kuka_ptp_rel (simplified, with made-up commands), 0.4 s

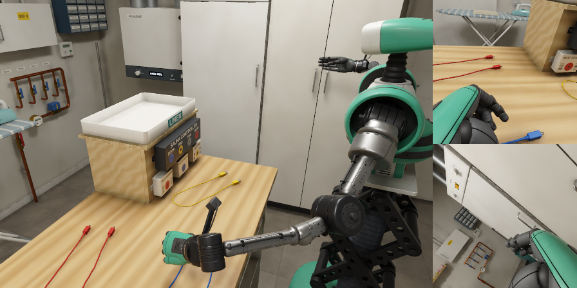R joints -38 30 83 132 -85 47 -110, 311 -506 1282, 85 53 -2, 53 -85 -2, 96, tips 15 -12 123, 21 106 124, 4 106 125, -13 107 122, -28 104 102. L joints 12 50 36 54 84 -82 -21, 418 607 953, 18 -64 -74, -97 -26 -1, 20, tips 15 -22 125, 15 -71 126, 6 -43 75, -10 -41 67, -22 -39 60. Torso joints 326. Base. Camera 60 1112 1540, 43 -80 -43, -88 -48 1

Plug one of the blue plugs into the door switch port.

L: PTP_REL {A1 -3.14, A2 -5.80, A3 -1.02, A4 8.39, A5 -1.90, A6 3.60, A7 3.39}
L: GRIP(19.5)
